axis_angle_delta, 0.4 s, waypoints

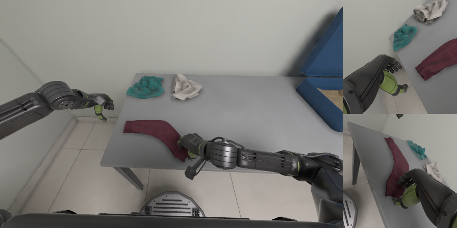R 324 -54 805, 5 6 -100, 80 60 8, 44, tips 15 17 125, 21 76 126, 4 76 125, -13 77 122, -27 79 110. L 459 302 899, 0 0 -100, -100 9 0, 51, tips 15 -14 124, 21 -80 125, 4 -80 125, -13 -80 122, -28 -83 110. Base. Head 1 50. Camera 98 3 1332, 64 2 -77, 3 -100 0

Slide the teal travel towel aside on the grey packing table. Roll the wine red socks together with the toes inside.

right position: 0.2 0.3 -2.9; rotation: 0.76 -0.17 0.63 0.1; gripper: 4.4; thumb: 0.0 0.0 0.0; index: 0.0 0.0 0.0; middle: 0.0 0.0 0.0; ring: 0.0 0.0 0.0; little: 0.0 0.0 0.0
left position: 0.0 0.0 0.0; gripper: 5.2; thumb: 0.0 0.0 0.0; index: 0.0 0.1 0.0; middle: 0.0 0.0 0.0; ring: 0.0 0.0 0.0; little: 0.0 0.0 0.0
base: 0.0 0.0 0.0
